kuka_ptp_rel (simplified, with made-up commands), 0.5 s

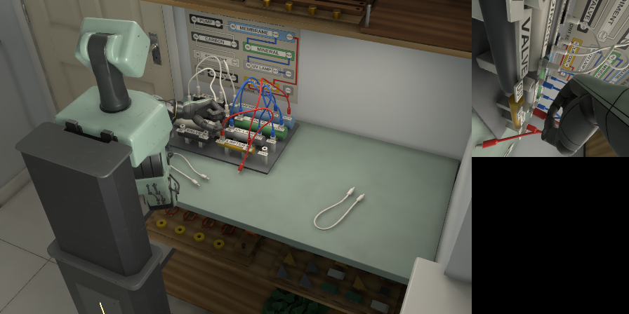R joints -33 27 89 -77 -98 -13, 630 75 128, -10 -94 -33, 99 -11 1, 0, tips 23 45 130, 25 61 131, 8 54 75, -13 52 67. Torso joints 557. Base. Camera -666 -654 1249, 67 36 -65, 44 -90 -4

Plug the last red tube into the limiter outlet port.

PTP_REL {A1 0.54, A2 0.13, A3 2.83, A4 3.85, A5 -1.04, A6 0.99}
SET_index({index_x 0.0, index_y -1.1, index_z -0.1})
